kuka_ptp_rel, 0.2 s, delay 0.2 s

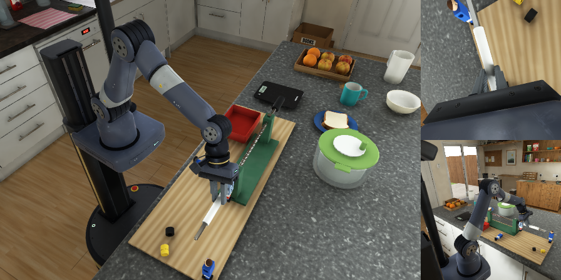R joints 2 38 77 -20 51 93, 607 -77 143, 25 -27 -93, -97 -12 -23, 19. Torso joints 580. Base. Camera 894 -537 899, -42 60 -69, 82 58 1

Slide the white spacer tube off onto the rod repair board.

PTP_REL {A1 4.56, A2 1.56, A3 -2.74, A4 1.77, A5 -0.11, A6 -5.64}
GRIP(1.2)
